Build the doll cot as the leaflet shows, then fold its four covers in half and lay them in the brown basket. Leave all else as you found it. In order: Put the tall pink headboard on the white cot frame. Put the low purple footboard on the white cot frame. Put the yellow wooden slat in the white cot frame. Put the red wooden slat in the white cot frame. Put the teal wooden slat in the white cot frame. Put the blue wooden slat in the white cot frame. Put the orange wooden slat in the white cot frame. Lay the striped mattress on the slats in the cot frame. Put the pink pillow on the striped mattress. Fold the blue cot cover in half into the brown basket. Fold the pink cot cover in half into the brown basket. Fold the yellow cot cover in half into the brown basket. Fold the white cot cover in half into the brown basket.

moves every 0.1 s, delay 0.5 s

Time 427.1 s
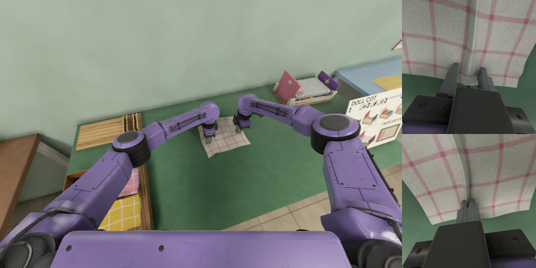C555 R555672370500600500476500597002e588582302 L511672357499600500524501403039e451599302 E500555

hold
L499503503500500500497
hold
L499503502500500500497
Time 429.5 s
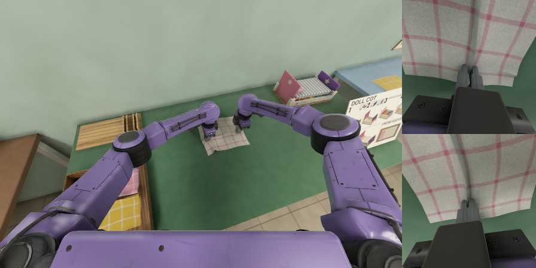C555 R555672370500600500476500597002e588582302 L511672358499600500524501403008e451599302 E500555

R500493501 L499493501
R500486500500499500500 L500486501499499500500
R499480499500498500500 L500479500499498500505e497493503
R500472499 L500471500e495491503
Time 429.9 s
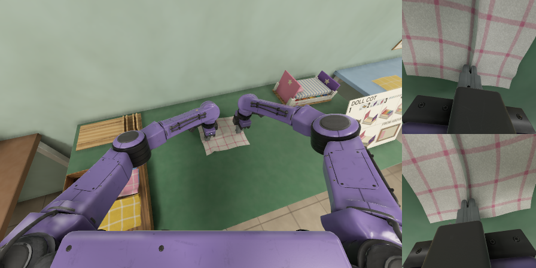C555 R555672370500600500476500597002e588582302 L511672358499600501524501403003e451599302 E500555

R500466499 L500465500e492488504
R500460499 L500460500e492484506
R499456497500501500500 L499457499500501500500e490482506
R498453494500502500500 L498454497499502500500e490480506
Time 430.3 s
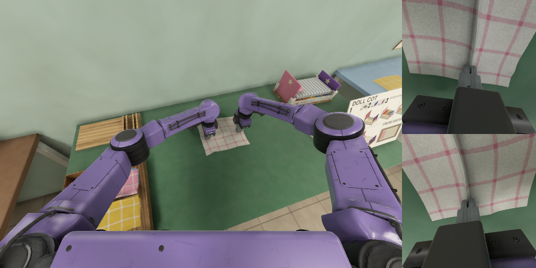C555 R555669369500600500475500597002e589580301 L510669357499600500525500403002e450598302 E500555

R497452491500502500500 L496452495499503500500e487479505
R495452487499503500500 L493452492499503500500e485480505
R491454483499503500500 L490453488500503500500
R486457475499505500500 L483458482500505500500
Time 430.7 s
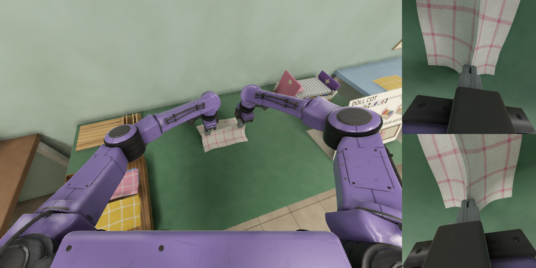C555 R555658369500600500474499597002e592574300 L510657357499600500526500403002e447594303 E500555

R479462466499507500500e512475487 L477462476500507500500
R474470457499508500500e511477487 L470471469499508501500
R468478451499509500500e509480488 L466478464499509501500
R465485447499509500500 L463486461499509501500
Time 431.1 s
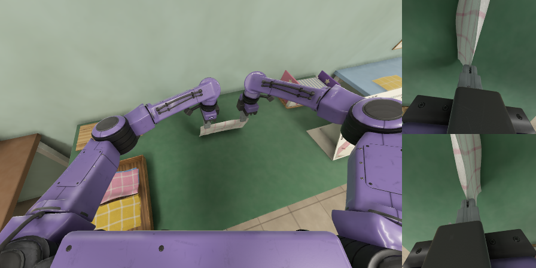C555 R554641366499600501477499597002e596565297 L509641356499600500523500403002e443587305 E500555

R463490445499509500500 L462490460499509500500e453497487
R462495445499509500500 L461495459498509500500e452499483
R462498445499509500500 L461498459498509500500e456503481
R462500445499509500500 L461500459498509501500
